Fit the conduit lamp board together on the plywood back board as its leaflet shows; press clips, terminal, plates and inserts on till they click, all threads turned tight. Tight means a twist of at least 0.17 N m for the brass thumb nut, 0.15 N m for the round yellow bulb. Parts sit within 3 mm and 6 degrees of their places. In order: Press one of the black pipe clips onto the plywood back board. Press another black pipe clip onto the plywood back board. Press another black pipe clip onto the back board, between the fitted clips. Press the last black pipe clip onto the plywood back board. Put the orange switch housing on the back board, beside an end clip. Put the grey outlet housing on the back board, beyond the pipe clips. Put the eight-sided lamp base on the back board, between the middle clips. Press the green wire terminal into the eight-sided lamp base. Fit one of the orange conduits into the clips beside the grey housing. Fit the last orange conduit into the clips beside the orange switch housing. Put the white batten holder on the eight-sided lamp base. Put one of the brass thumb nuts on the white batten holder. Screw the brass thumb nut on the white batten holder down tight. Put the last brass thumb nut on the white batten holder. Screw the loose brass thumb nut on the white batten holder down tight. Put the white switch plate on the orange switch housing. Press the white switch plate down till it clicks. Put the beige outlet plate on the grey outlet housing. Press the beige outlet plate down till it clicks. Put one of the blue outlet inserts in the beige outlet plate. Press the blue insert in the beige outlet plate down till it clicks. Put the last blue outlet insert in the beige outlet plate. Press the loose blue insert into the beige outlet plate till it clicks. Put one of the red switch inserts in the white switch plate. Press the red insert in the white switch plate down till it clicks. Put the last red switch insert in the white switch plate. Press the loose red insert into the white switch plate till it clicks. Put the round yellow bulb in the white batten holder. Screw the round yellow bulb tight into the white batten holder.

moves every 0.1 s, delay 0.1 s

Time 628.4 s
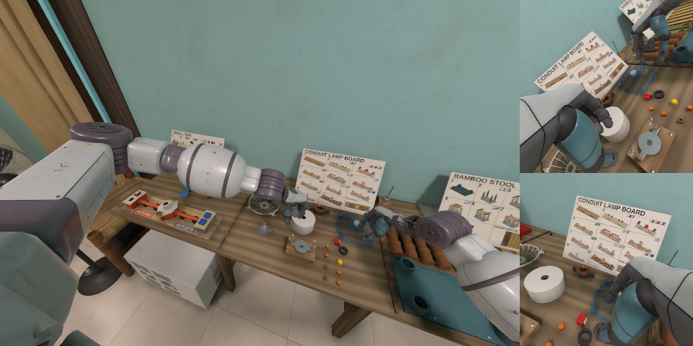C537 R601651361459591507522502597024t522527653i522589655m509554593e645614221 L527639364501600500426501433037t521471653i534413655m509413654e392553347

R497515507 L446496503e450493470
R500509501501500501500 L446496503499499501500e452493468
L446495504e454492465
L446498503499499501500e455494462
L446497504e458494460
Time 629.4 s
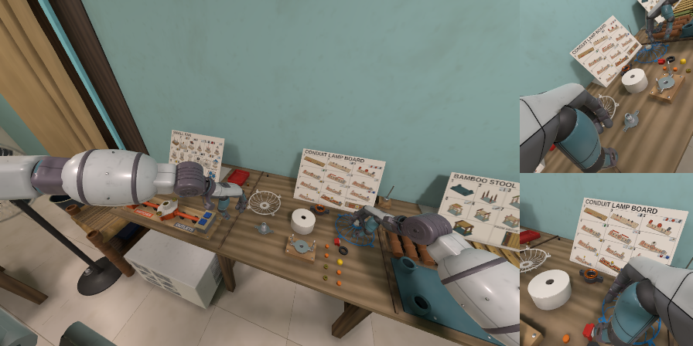C537 R599656364456589509520500598024t522527653i522589655m508554593e643616222 L471635368500600501428501431037t521471653i534413655m509413654e349548309

L447496504
L448496504500499501500
L454497503500499501500
L465499502
L479499502
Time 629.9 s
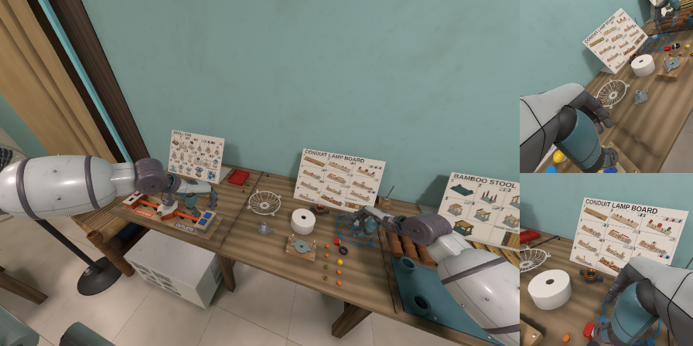C537 R599656364456589509520500598024t522527653i522589655m508554593e643616222 L441633370501600500429501430037t521471653i534413655m509413654e335549282

L491499502
L498500501
hold
L501500500500499500500
hold
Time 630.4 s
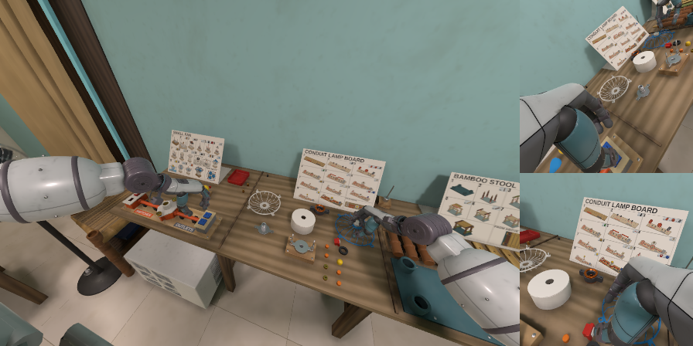C537 R599656364456590509520500598024t522527653i522589655m508554593e643616222 L437633370500600500429500429037t521471653i534413655m509413654e334549280

hold
hold
R494510501
R489520501
R485526502500501500500
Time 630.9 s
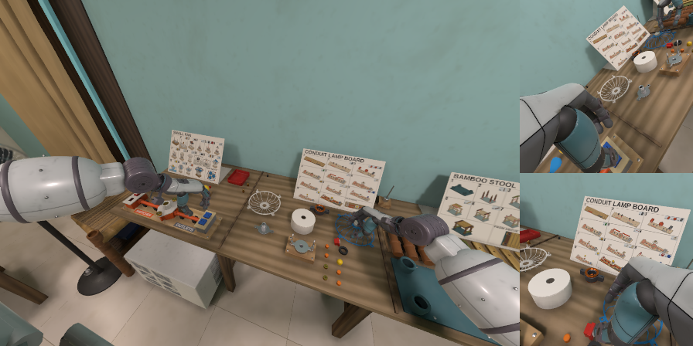C537 R597661364456589509520500598024t522527653i522589655m508554593e642619222 L437633370500600500430500429037t521471653i534413655m509413654e334549280

R484526503
R483528502
R485526502501501500500
R489524501
R492522500
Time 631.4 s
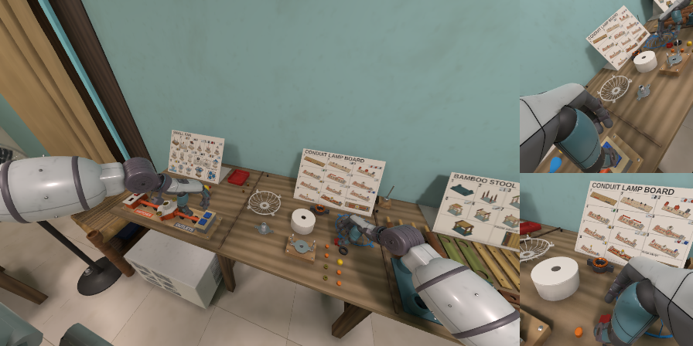C537 R590674365456589510521500598024t522527653i522589655m508554593e636625223 L437633370500600500430500429037t521471653i534413655m509413654e335549280

R496519500
R499517500
R502511500
R504505499
R506501499
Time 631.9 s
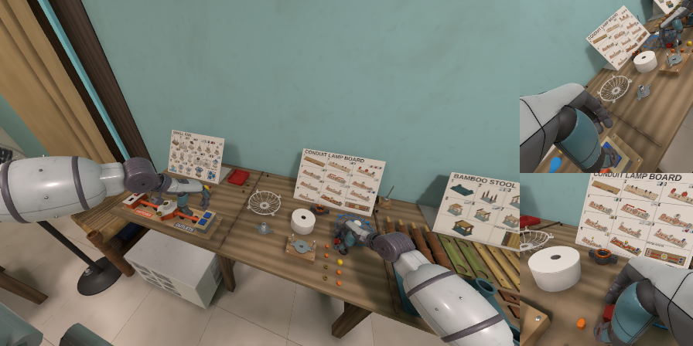C537 R589682365456589510522500598024t522527653i522589655m508554593e633629223 L437633370500600500430500429037t521471653i534413655m509413654e334549280

R506500498
R507500498
R507500499t499500500
Rt497500500
Rt495500500 L500500500
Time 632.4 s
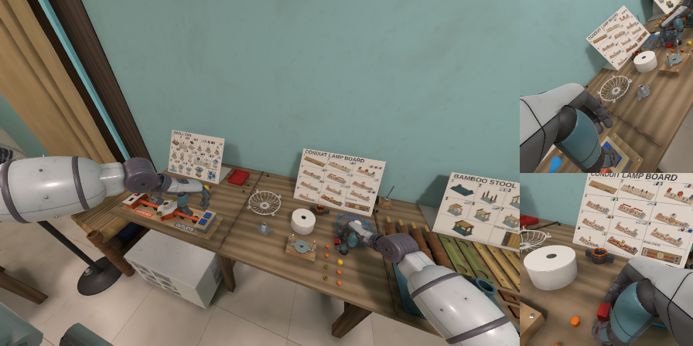C537 R592682365456589510522500598025t525526653i522589655m508554593e634628222 L437633370501600500430500429037t521471653i534413655m509413654e335549280

hold
Rt494500500
R503501499t493501500
R504501499
R505501499t492501499
R505501499t491500499
R505502499t490500499
Rt490500499
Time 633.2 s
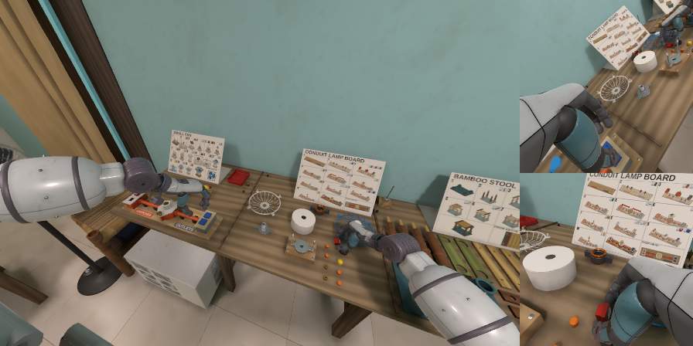C537 R592681365456589510522500598024t525527653i522589655m508554593e634627222 L437633370501600500430500429037t521471653i534413655m509413654e335549280

Rt489500499
Rt492502500i500498500
Rt495504500i500495500
Rt496505500i500495500
Rt496506500i500494500
Ri501494500
Rt495507499i501494500
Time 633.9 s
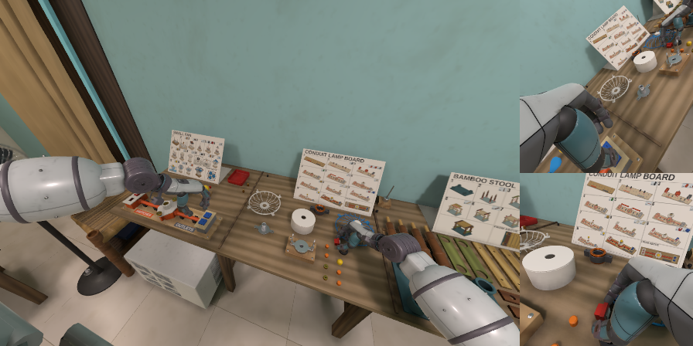C537 R592681365456589510522500598019t527529654i523583655m508554593e635627222 L437633370500600500430500429037t521471653i534413655m509413654e335549281

Rt495508499i501494500
Ri501494500
Rt494504499i500496499
R502503500t495511497i501489497m500500497
Rt496519495i503483494m501499496
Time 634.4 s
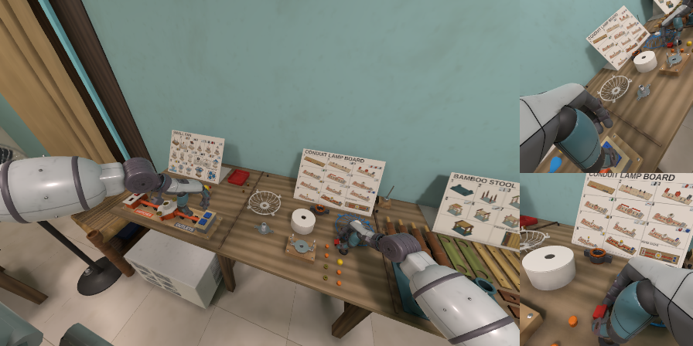C537 R593681365456589510522500598014t527531654i523578655m508554593e635627222 L437633370501600500430500429037t521471653i534413655m509413654e335549280

Rt496521494i503482494
R502501500t496522494i503481494m500500496
R502493500m500500496
R502483500m500500496
R502476500m500500496e509489501
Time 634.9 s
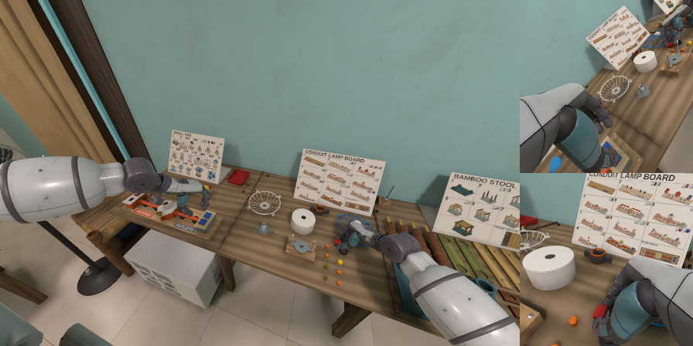C537 R593679364456589510522500598012t524533654i523578655m509554587e635626221 L437633370500600500430500429037t521471653i534413655m509413654e334549280

R500477499t501515497i502486496m500500496
R500486500t502510498i501490497m500500496
R499496500m500500496
Rt502510498m500501497
hold
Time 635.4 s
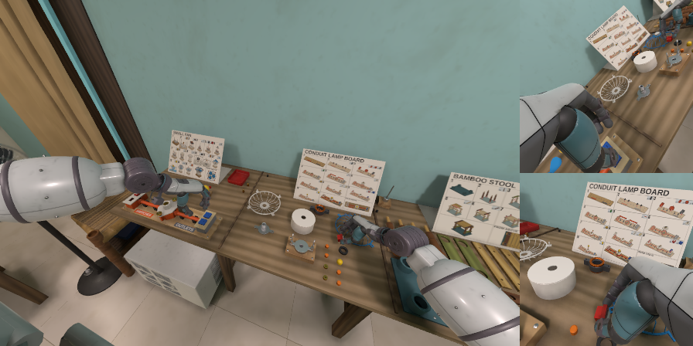C537 R593672365457590510522500598013t523533654i523578655m509554581e638624222 L437633370500600500430500429037t521471653i534413655m509413654e335549280

Rm500502499
R500498500503497498500
R499497500506494495500
R497498500509492493500
R495499501511491492500t502511498
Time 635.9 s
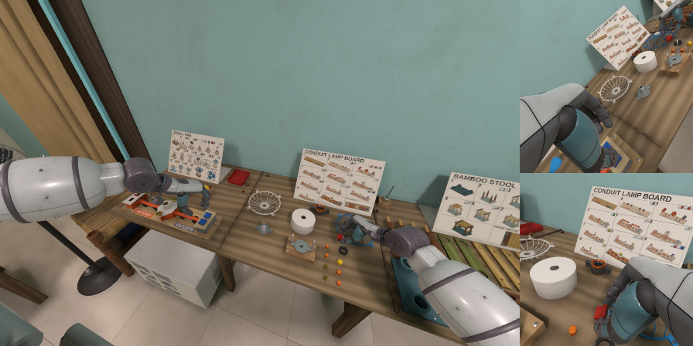C537 R593671365460591513516493599014t524533654i523578655m509556579e639623220 L437633370500600500430500429037t521471653i534413655m509413654e334549280

R494499501511490491500
R494499502511489491500t503514497i502487497
R494500502511489491500t502515496i502485496
R495500501511489490500t502513497i502487497
R495500501510489490500t501515496i502485495
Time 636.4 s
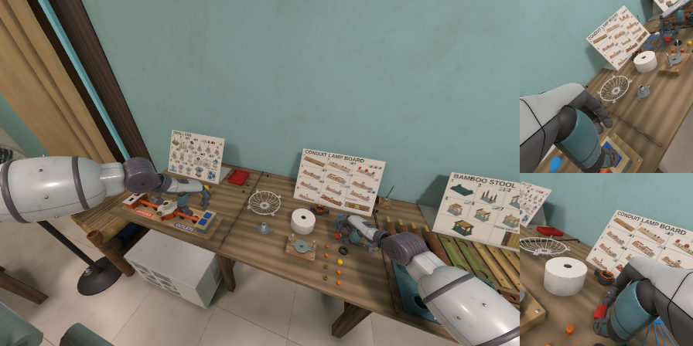C537 R590671366473593526493471596013t525533654i523578655m509556579e640621218 L437633370500600500430500429037t521471653i534413655m509413654e335549280

R494501502510489489500t501512497i502487496
R494501502510489489500t500509498i501490497
R494501502509489489500t500511498i501489497
R494500502508489488500t500510498i501490497
R494501502508489488500
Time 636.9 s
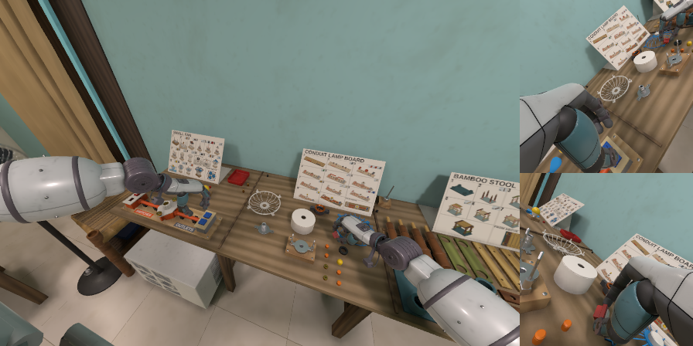C537 R588671368487591539466459585014t526533654i523578655m509556579e643617220 L437633370500600500430500429037t521471653i534413655m509413654e335549280

R494502501508489488500
R495502502508489488500
R495503502507489487500
R495503501506490486500t501511497i501489497
R495504501506490486500i501490498
